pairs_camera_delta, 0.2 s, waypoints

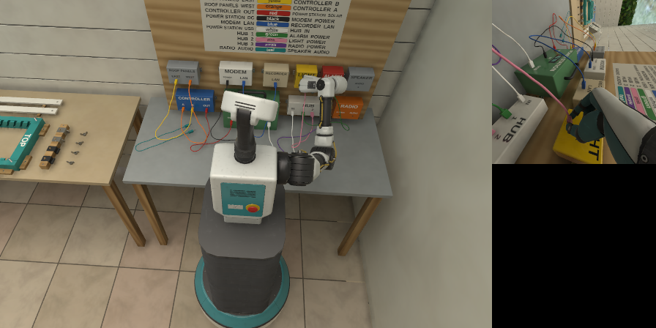R 284 -365 1614, 4 -21 98, -100 -5 3, 2, tips 14 34 124, 16 58 126, 7 45 64, -10 43 57, -22 42 51. Base. Camera 2168, 1 -60 -80

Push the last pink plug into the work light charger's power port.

position x=+2 y=+1 z=-1 rotation rx=-0.4 ry=-3.7 rz=+1.5 grip=-2 thumb thumb_x=+1 thumb_y=+9 thumb_z=-3 index index_x=+2 index_y=-10 index_z=-3 middle middle_x=+0 middle_y=-1 middle_z=+0 ring ring_x=-1 ring_y=+0 ring_z=-1 little little_x=+0 little_y=+0 little_z=+0 | base forward=+0 left=+0 turn_left=+0.0
